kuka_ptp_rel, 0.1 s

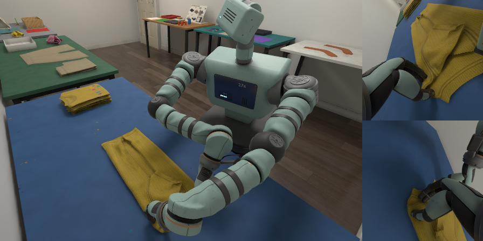R joints 90 13 -68 85 77 -116 111, 529 94 15, -3 -17 -99, 99 15 -6, 28, tips 12 19 105, 17 59 105, 3 60 105. L joints 92 21 -51 26 129 -92 -49, 672 51 15, 1 0 -100, 3 100 0, 27, tips 13 -19 104, 17 -59 105, 4 -59 105. Torso joints 150. Base. Camera 870 278 582, -65 -50 -57, -61 80 0

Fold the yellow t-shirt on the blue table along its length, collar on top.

R: PTP_REL {A1 0.01, A2 -0.01, A3 0.04, A4 -0.18, A5 -0.09, A6 0.16, A7 -0.22}
R: GRIP(25.8)
R: SET_thumb({thumb_x 0.7, thumb_y 4.0, thumb_z -0.5})
R: SET_index({index_x -0.1, index_y -1.9, index_z -0.3})
R: SET_middle({middle_x 0.0, middle_y -1.5, middle_z 0.0})
L: PTP_REL {A1 0.24, A2 -0.30, A3 0.06, A4 -0.65, A5 0.12, A6 -0.22, A7 -0.07}
L: GRIP(22.9)
L: SET_thumb({thumb_x 0.0, thumb_y -3.9, thumb_z -0.5})
L: SET_index({index_x -0.4, index_y 4.5, index_z -0.6})
L: SET_middle({middle_x 0.4, middle_y 2.0, middle_z -0.1})
